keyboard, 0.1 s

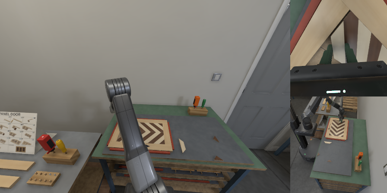R -181 669 659, 0 100 0, 75 0 66, 30. Base. Camera 1517, 0 47 88, 100 0 0

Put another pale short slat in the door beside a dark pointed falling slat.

> z10
